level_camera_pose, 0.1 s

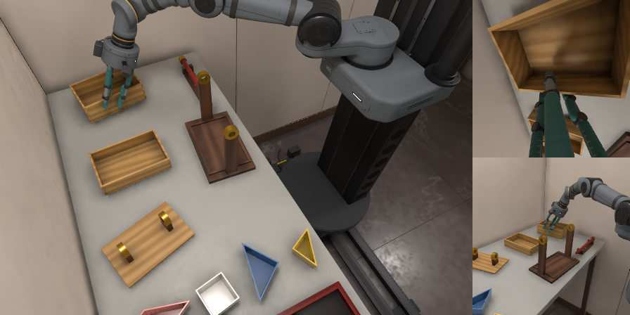R -397 778 791, -36 89 -27, 33 39 86, 39. Base. Camera 838, 0 81 59, 100 -1 0
R401695448464589473533539586039 B500500500

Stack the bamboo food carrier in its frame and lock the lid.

R401695448464589473533539586001
